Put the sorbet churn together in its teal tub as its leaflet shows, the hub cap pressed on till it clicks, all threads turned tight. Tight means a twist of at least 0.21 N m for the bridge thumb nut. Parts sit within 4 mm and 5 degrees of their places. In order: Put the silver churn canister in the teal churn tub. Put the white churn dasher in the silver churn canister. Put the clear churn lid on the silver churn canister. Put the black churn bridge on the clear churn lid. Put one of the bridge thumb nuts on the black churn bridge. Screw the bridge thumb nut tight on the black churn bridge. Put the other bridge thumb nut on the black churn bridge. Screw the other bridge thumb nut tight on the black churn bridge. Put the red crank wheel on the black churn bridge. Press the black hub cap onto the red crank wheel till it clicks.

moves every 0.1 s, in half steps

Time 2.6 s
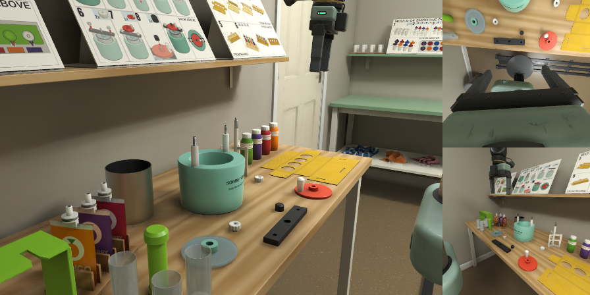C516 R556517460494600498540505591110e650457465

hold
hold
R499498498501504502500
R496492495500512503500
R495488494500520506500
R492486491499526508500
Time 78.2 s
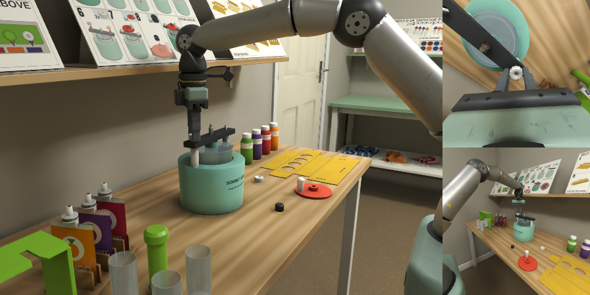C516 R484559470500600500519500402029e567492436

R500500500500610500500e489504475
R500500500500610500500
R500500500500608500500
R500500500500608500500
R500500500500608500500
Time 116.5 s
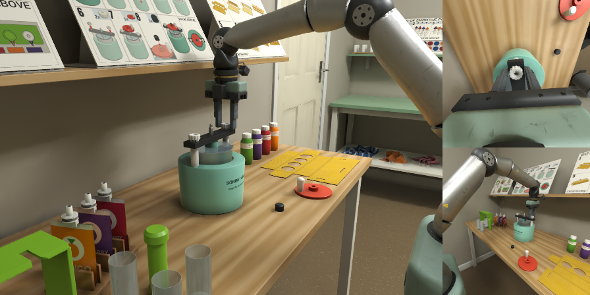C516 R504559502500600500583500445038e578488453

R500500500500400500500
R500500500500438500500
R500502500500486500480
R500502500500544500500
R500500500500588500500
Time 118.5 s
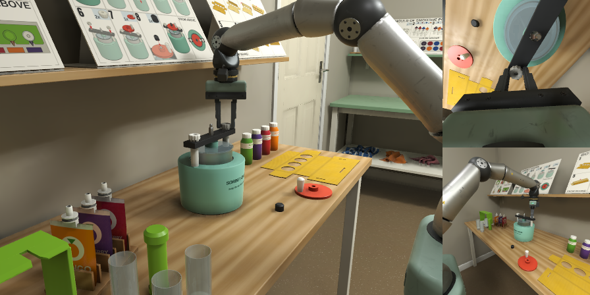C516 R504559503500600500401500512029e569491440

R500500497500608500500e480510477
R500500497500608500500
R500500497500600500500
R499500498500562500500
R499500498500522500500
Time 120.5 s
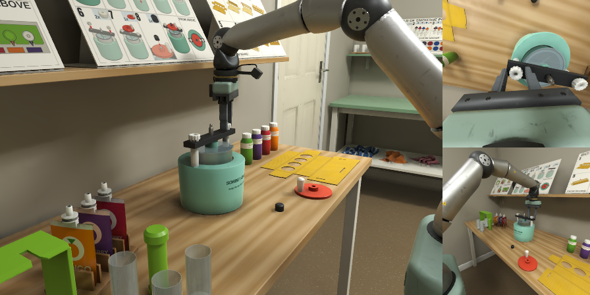C516 R504559502500600500484500401039e575488448

R500500500500392500500
R500500500500392500500e508498512
R500500500500400500500
R499500498500438500500
R501500502500486500479
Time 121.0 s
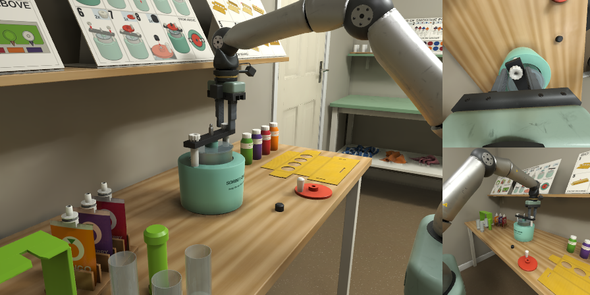C516 R504559502500600500567500425039e577488451

R500500500500536500500
R500500500500574500500
R499500498500588500500
R499500498500592500500
R500500500500592500500
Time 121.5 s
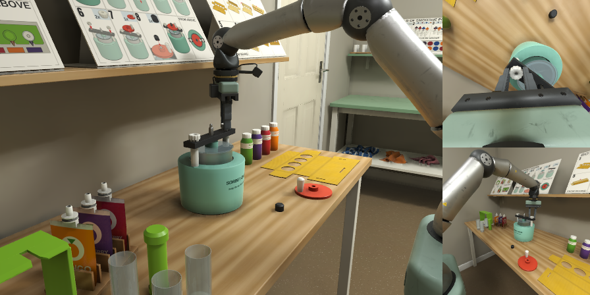C516 R504559502500600500510500400028e575488449

R500500500500590500500
R500500500500590500500
R499500498500592500500
R499500498500592500500e483506480
R500500500500586500500
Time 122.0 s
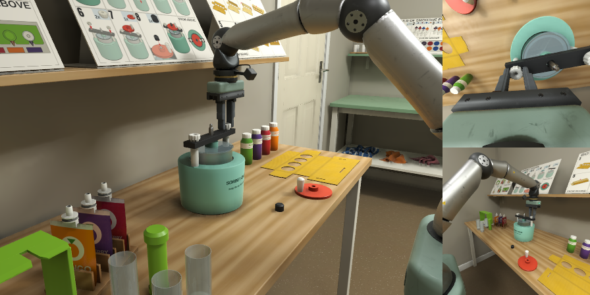C516 R504559502500600500431500428029e572489444

R500500500500554500500
R502502499500520500500
hold
hold
R499502498500546500500
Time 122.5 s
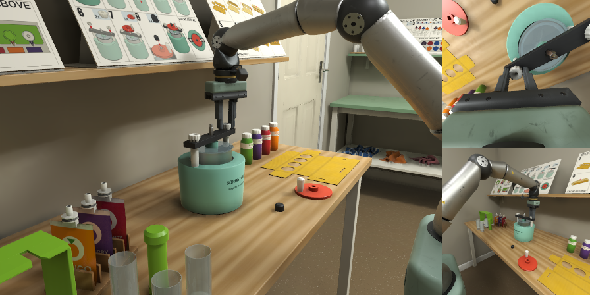C516 R504559502500600500415500447029e571490443

R500502500500586500500
R500500500500562500500
hold
R500500500500504500500
hold
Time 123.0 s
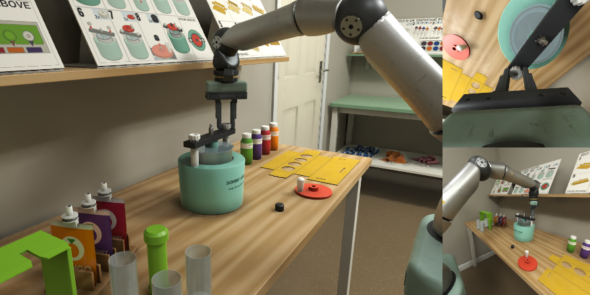C516 R504559502500600500401500485027e570490441

R500500500500510500500
R500500500500548500500
R500500500500590500500
R500500500500608500500
R500502500500604500500e482514482
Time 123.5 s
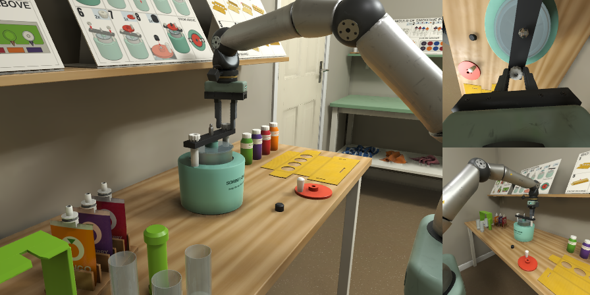C516 R504559502500600500408500539030e568492439

R500500500500566500500
hold
hold
hold
R500500500498502501515
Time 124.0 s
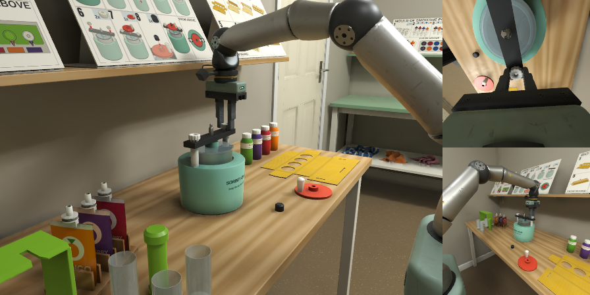C516 R503559502500600500423500563027e566493437

hold
R500500500500500500500
hold
hold
hold
R503476500502496499500
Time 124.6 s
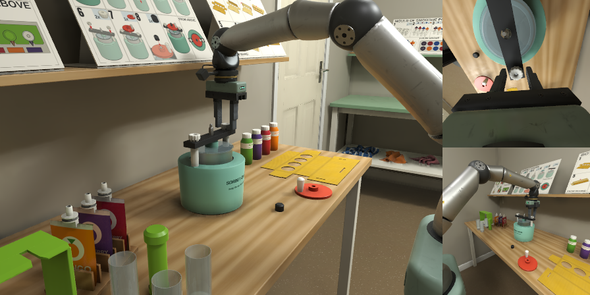C516 R503559502500600500423500564042e566493437

R507450502502488499500
R527438503503472497500
R546444508507456496504
R572458510510442496500
R588476514512430495500
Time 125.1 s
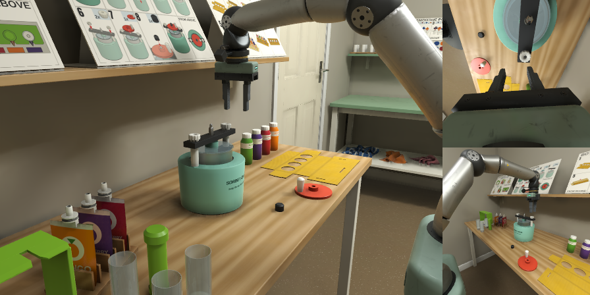C516 R514546504501600506406499535046e576484435

R597494514515422495500
R597510514517418498500
R594524514517412501500
R591534514517410504500
R583542510514412507500
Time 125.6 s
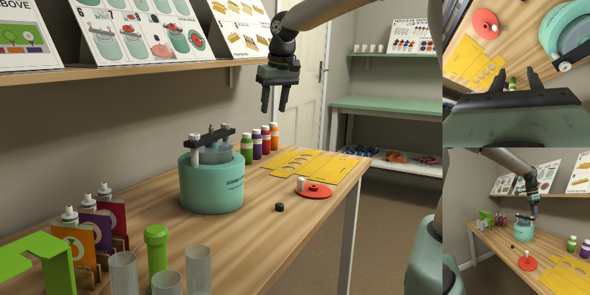C516 R540550508490598519410499457046e604469432

R577546507512414508500
R565550505511420509500
R558548503509426511500
R552548502508430512500
R552552500505432512500
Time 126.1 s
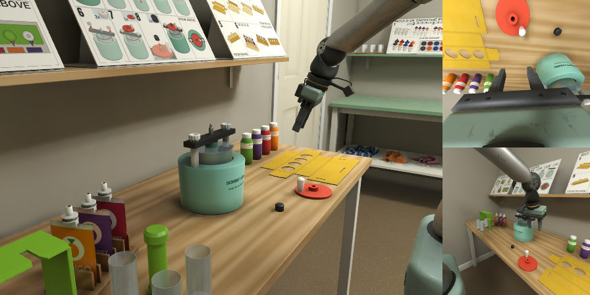C516 R558563510467594512463499407046e618466434

R548558498504432510500e501506538
R549566495502432511500e493510556
R554576493499426514500e480518572
R546580492499430514500e476526582
R535578488499440511500e478532582
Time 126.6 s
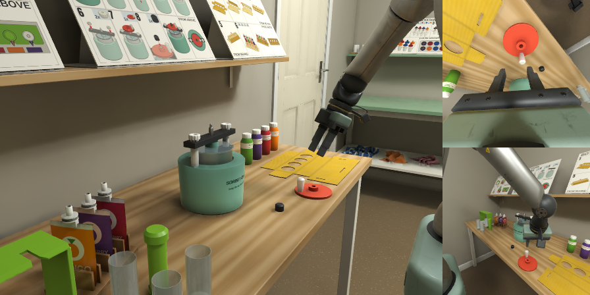C516 R571582508456589487527500404046e615470450

R525564489497456508500
R512542492498474504500
R505522496500486503500
hold
hold
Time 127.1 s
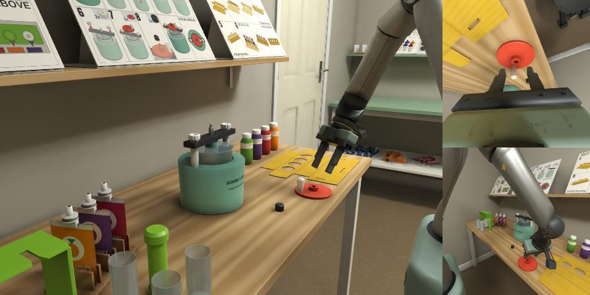C516 R574593506456586475549500413046e612475461

hold
hold
hold
R489518494
R480536489
R475546487
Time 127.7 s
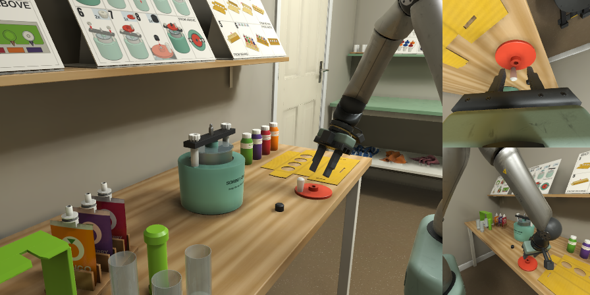C516 R572596505456587475549500413046e610476462

R475546487
R480540489
R488528492
R493514495
hold
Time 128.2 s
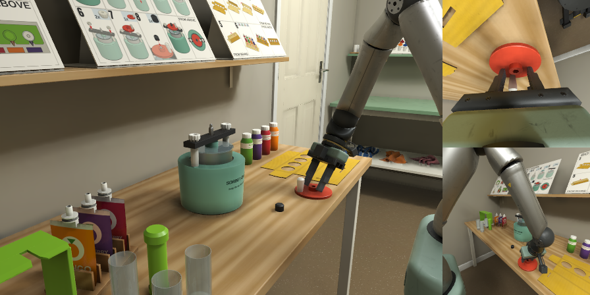C516 R567605502456587475549500413046e606480467

hold
R501500502502500499460
R501500502502500499460
R500500500500500500471
hold
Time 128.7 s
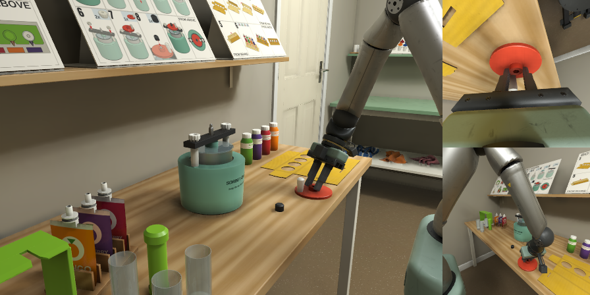C516 R568605502457587476549500413028e606480467

hold
hold
R500474500500502500500
R497446500500506500500
R482426497500522500500
R465418496500540500500
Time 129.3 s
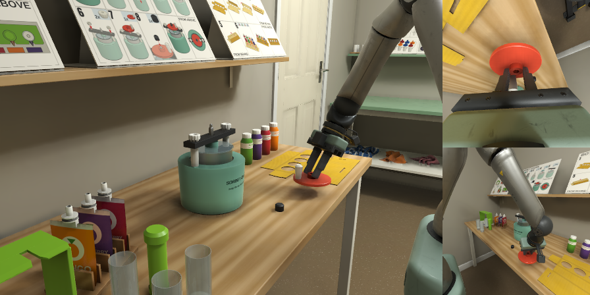C516 R565593502454587482538500407028e609475459

R454414495500552500500
R445416495498560501500
R439422494498562501500
R442426494500562500500
R448438495500558500500
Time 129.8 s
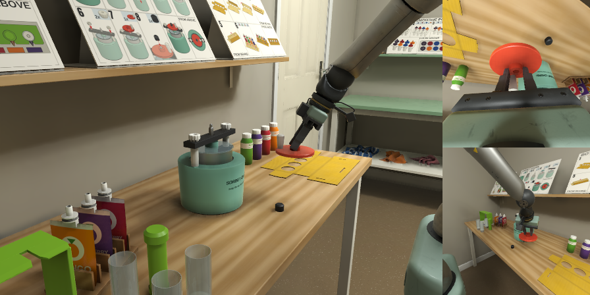C516 R550571501451587509482500402028e619467437

R454448495500552500500
R456454495500550500500
R458458494498548501500
R458460494498546501500
R458462494500546500500
